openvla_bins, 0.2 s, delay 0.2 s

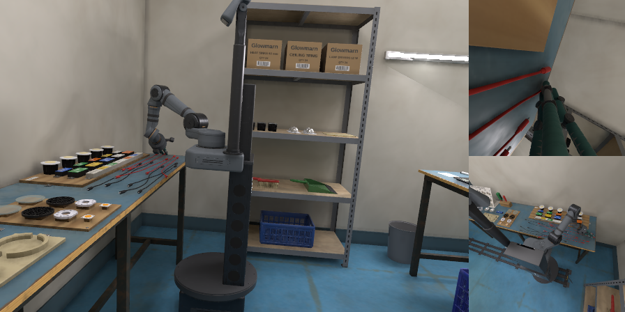R -462 -25 2162, 6 36 93, -81 -53 26, 14. Base. Camera 1124, 6 -99 -16

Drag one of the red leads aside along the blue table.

128 128 128 128 128 128 58 128 128 128
